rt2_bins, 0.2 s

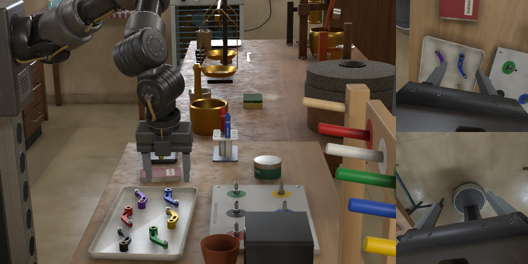R 456 13 187, 0 0 -100, 0 -100 0, 110. L 413 554 64, -24 2 -97, 9 100 0, 68. Camera 1706 610 572, -95 1 -31, 2 100 -2

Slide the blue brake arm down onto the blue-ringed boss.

0 128 128 128 128 128 128 0 126 127 121 128 128 129 188
